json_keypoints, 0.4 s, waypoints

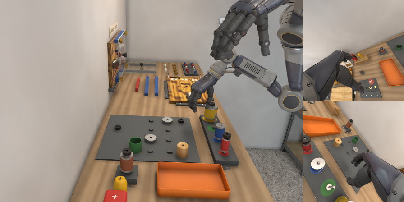R 369 -311 121, 0 0 -100, 98 19 0, 48, tips 15 17 125, 24 82 126, 6 79 125, -10 40 66, -22 39 59. L 507 106 459, 0 0 -100, -100 0 0, 96, tips 15 12 123, 21 -106 124, 4 -106 125, -13 -107 122, -28 -104 102. Base. Camera 821 569 574, -24 -88 -41, -97 24 4
{"right": {"points": [369.1, -311.5, 241.4, 335.1, -317.4, 121.5, 402.0, -304.6, 121.2], "thumb": [15.0, 17.3, 124.7], "index": [24.0, 82.3, 125.5], "middle": [6.1, 78.6, 125.4], "ring": [-9.8, 39.7, 66.1], "little": [-21.5, 39.3, 59.5]}, "left": {"points": [507.0, 105.4, 579.1, 448.7, 105.7, 459.2, 564.7, 105.7, 458.9], "thumb": [15.1, 12.0, 123.1], "index": [21.1, -105.7, 124.2], "middle": [4.0, -106.2, 125.3], "ring": [-12.5, -106.9, 121.5], "little": [-28.1, -104.4, 102.2]}, "base": [0.0, 0.0, 0.000]}

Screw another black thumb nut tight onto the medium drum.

{"right": {"points": [399.9, -380.1, 221.6, 374.0, -393.8, 101.7, 425.7, -367.2, 101.5], "thumb": [15.0, 22.2, 123.8], "index": [23.5, 74.1, 125.6], "middle": [6.1, 71.7, 125.3], "ring": [-9.9, 39.7, 65.8], "little": [-21.3, 39.3, 59.5]}, "left": {"points": [506.7, 105.5, 579.1, 448.4, 105.8, 459.3, 564.4, 105.8, 458.9]}, "base": [-0.1, 0.1, 0.000]}
